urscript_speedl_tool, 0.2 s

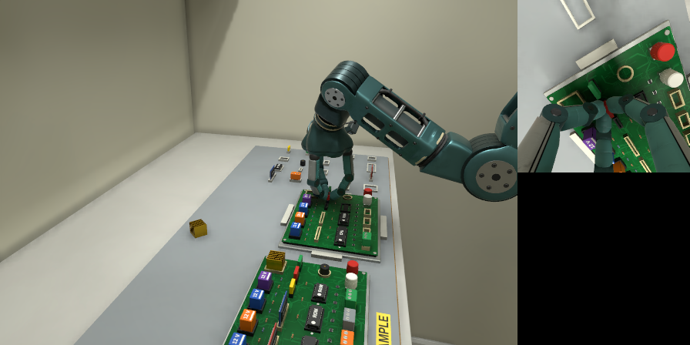R 138 348 725, 5 100 -1, 25 -2 -97, 0, tips 0 -5 149, 10 6 151, -5 3 149. Base. Camera 388, 0 38 92, 100 0 0

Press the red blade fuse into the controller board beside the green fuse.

speedl(in_tool([0.002, 0.002, 0.006, 0.00, 0.01, -0.02]), a=5)
rq_move(192)
set_thumb([0.000, 0.000, 0.000])
set_index([0.002, 0.003, 0.007])
set_middle([0.000, 0.000, 0.000])
set_base([0.000, 0.000, 0.00])
